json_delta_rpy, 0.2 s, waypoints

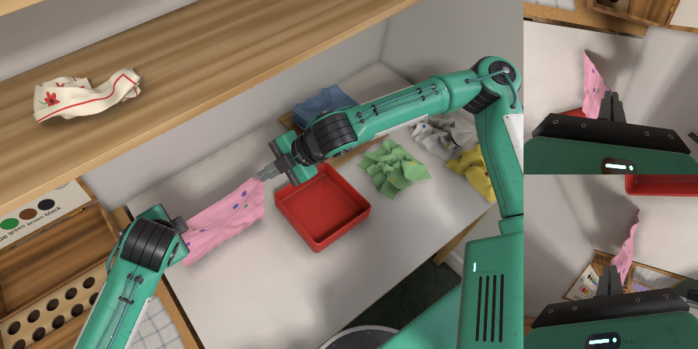R 570 51 245, 43 55 -71, -85 -3 -53, 2. L 564 292 245, 53 -18 -83, 84 4 54, 2. Base. Camera 134 279 938, 52 -26 -81, -53 -84 -7

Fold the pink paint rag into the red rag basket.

{"right": {"position": {"x": -28.6, "y": -1.3, "z": -21.2}, "rotation": {"roll": -0.2, "pitch": 4.2, "yaw": 0.0}, "grip": 0.00}, "left": {"position": {"x": -28.9, "y": -0.9, "z": -21.0}, "rotation": {"roll": -0.5, "pitch": 4.8, "yaw": 0.1}, "grip": 0.00}}
